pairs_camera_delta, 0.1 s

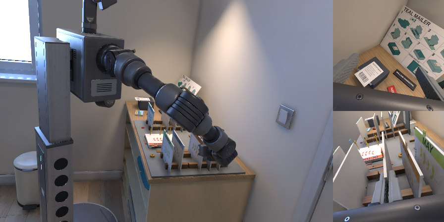R 171 169 1154, -27 0 96, 96 3 27, 4. L -180 -292 1772, 47 29 83, 79 27 -55, 110. Base. Camera 652, 12 -94 -33

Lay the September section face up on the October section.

R: position x=+5 y=-35 z=-13 rotation rx=+0.2 ry=+0.0 rz=+0.0 grip=-4 | L: position x=-1 y=+0 z=+0 | base forward=+0 left=+0 turn_left=+0.0
